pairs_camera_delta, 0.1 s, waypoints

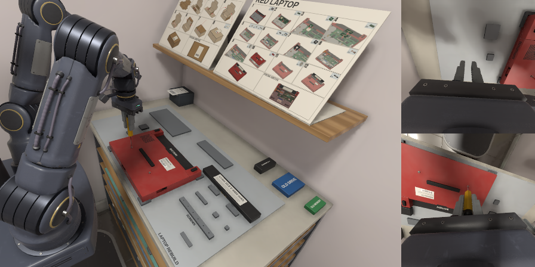R -275 -29 845, -9 83 55, -84 -36 40, 16. L -371 -123 1052, -10 83 55, 58 50 -64, 15. Base. Camera 620, 10 -83 -55

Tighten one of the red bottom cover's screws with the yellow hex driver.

R: position x=-2 y=+1 z=+1 rotation rx=-4.1 ry=+35.7 rz=+24.3 grip=-16 | L: position x=+1 y=+0 z=+0 rotation rx=-0.2 ry=+0.0 rz=-0.2 | base forward=+0 left=+0 turn_left=+0.0
